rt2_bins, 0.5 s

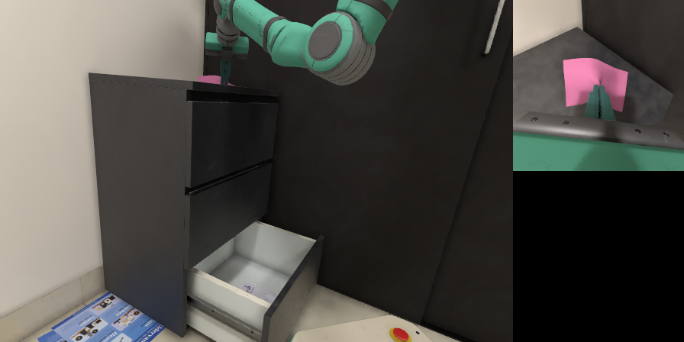R 682 242 776, 71 -10 -70, -14 -99 0, 2. Camera -329 414 746, 92 -29 -27, -28 -96 9

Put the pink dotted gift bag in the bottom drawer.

0 118 120 156 128 127 123 255
